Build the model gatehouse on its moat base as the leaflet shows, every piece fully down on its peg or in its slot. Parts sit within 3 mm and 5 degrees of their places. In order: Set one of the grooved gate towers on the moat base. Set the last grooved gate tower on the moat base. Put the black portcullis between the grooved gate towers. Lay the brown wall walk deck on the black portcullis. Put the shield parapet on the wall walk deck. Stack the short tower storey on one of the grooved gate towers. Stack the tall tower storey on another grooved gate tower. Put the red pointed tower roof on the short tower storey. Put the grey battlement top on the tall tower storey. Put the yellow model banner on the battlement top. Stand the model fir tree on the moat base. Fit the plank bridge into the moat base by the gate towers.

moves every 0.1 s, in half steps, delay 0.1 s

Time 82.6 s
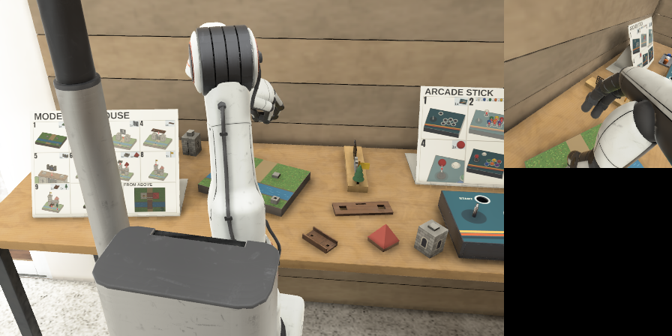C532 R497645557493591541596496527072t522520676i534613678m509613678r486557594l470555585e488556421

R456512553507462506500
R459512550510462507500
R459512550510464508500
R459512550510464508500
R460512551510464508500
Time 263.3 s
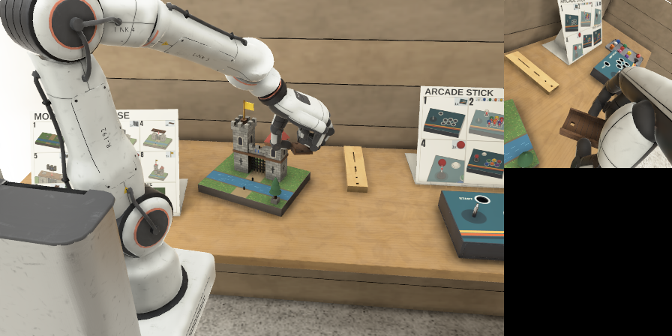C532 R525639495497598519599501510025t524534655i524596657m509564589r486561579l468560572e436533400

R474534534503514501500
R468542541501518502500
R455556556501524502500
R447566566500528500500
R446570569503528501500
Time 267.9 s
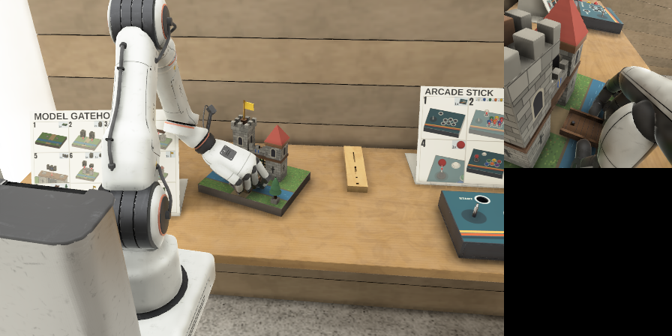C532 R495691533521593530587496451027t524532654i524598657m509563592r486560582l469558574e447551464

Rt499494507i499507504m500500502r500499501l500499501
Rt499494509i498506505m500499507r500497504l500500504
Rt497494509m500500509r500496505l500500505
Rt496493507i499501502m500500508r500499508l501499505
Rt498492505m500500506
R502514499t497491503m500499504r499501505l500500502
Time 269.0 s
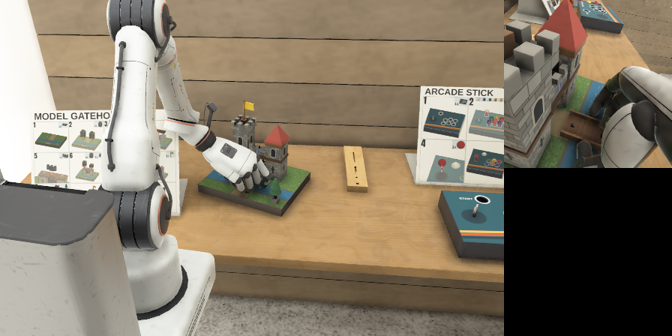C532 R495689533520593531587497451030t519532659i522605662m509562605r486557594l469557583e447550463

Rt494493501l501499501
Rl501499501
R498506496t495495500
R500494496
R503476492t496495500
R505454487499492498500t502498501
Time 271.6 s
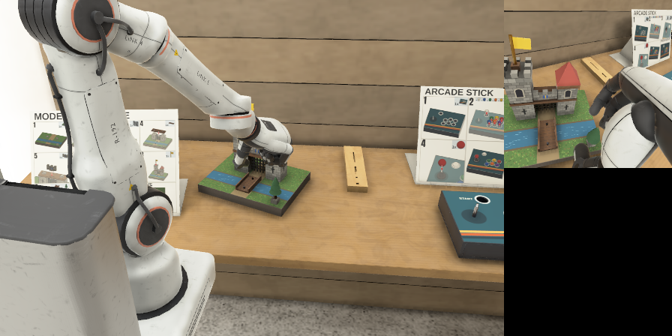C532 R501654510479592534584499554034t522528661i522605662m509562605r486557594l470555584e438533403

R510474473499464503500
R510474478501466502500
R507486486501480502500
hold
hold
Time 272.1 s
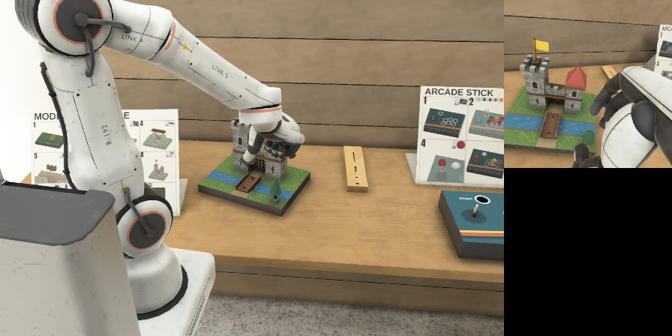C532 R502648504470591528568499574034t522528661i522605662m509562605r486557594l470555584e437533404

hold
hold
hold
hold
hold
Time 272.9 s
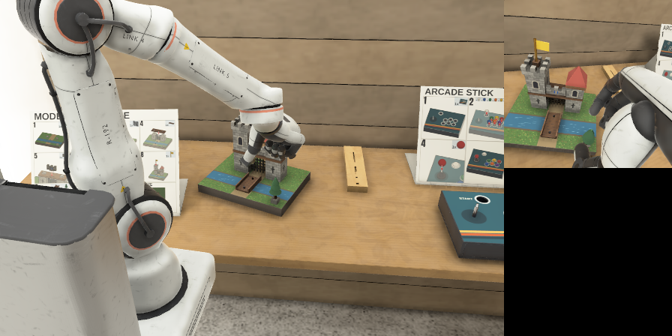C532 R502648504470591528568500574034t522528661i522605662m509562605r486557594l470555584e437533405

done
